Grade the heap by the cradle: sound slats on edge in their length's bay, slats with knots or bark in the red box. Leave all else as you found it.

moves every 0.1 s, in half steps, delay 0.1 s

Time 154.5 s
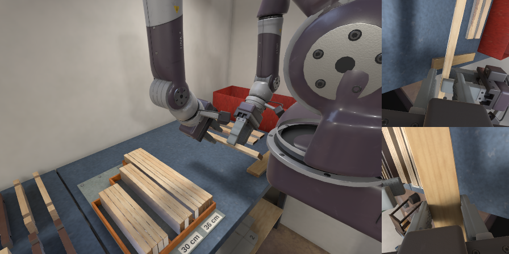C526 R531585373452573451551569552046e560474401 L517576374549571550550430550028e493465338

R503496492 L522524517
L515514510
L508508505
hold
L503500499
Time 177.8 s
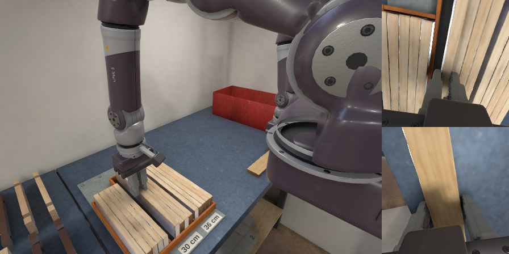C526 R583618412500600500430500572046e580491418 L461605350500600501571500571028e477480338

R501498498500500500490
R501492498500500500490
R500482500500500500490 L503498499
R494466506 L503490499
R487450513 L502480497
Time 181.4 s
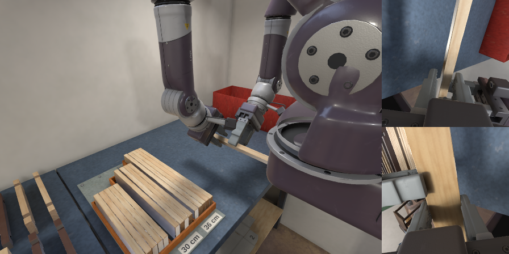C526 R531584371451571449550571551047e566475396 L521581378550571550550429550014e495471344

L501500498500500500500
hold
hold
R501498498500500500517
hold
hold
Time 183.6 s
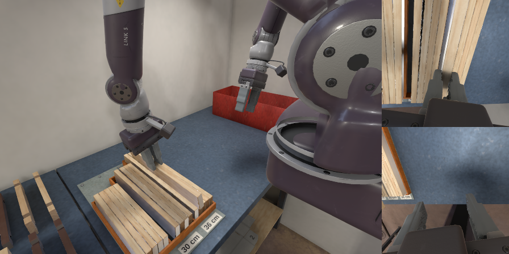C526 R543566399479595479567530568063e576447392 L470587352512599512570483569013e484464332

L450532474485500516500
L479526489
L497514498
hold
hold
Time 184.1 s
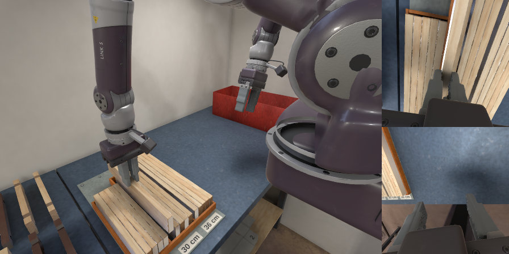C526 R543566399479596479567530568063e576447392 L458594346500600501571500570013e479471333

hold
L500502500
L497508501500498500500
L496516502
L499524504
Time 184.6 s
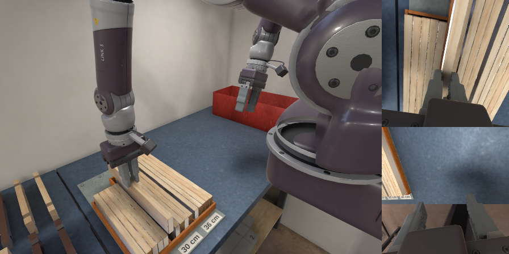C526 R543566399479596479567530568063e576447392 L457595346500600501571500571013e479472333

L504524505
L507520504
L506514502
L506512502
L504514501
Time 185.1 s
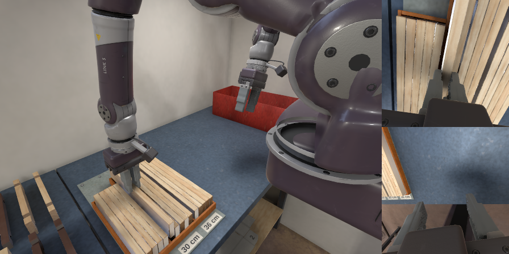C526 R543566399479596479567530568063e576447392 L457601348500600501570500571013e477477335

L503518499
L503516499
L503510499
hold
L500500500
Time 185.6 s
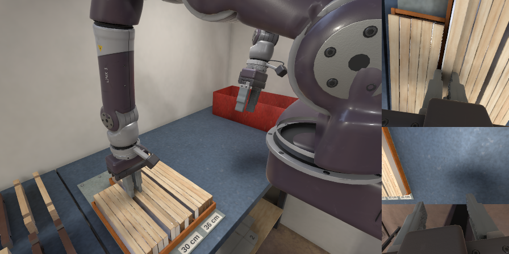C526 R543566399479596479567530568063e576447392 L458605348500600501570500571013e476481336

hold
hold
L503496499500500500515
hold
hold
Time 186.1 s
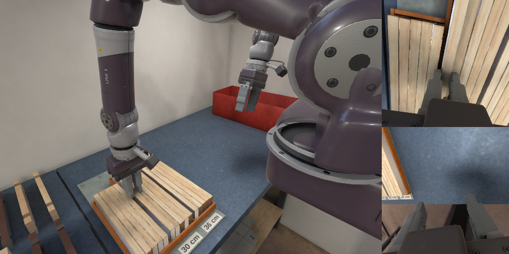C526 R543566399479596479567530568063e576447392 L458605348500600501570500571028e476481336

hold
hold
L501486498
L501470498
L506444494
L515422488
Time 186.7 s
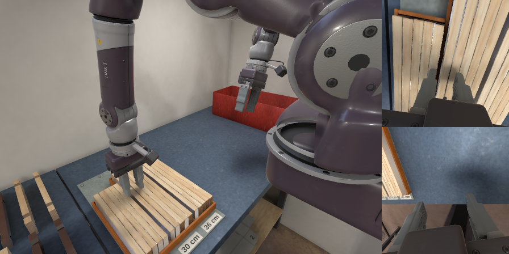C526 R543566399479596479567530568063e576447392 L458601348500600501570500571028e476478335

L527404477
L535398468
L532414469
L525440476
L513468487
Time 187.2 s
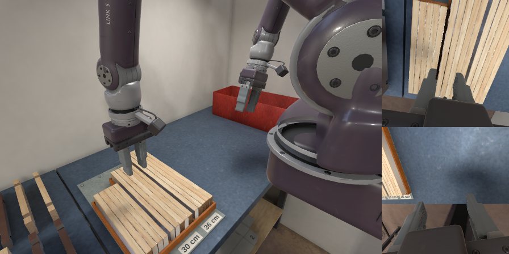C526 R543566398479596479567530568063e576447392 L464579342499600501570500571028e487458328

hold
L501498498
hold
hold
hold
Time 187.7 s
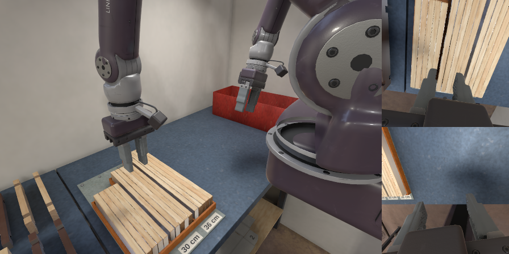C526 R543566399479596479567530568063e576447392 L465577341500600501570500571028e489455326

hold
hold
hold
hold
hold
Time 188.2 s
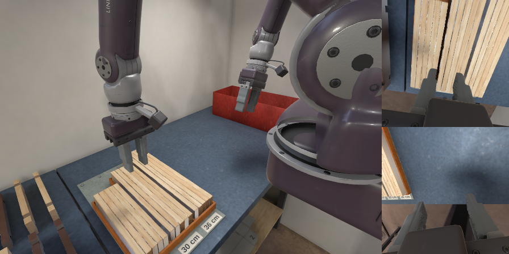C526 R543566399479596479567530568063e576447392 L465577341500600501570500571028e489455326

hold
hold
hold
hold
hold
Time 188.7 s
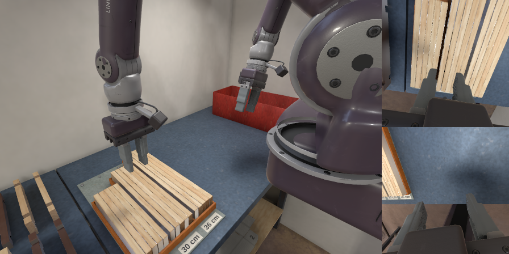C526 R543566399479596479567530568063e576447392 L465577341500600501570500571028e489455326

done
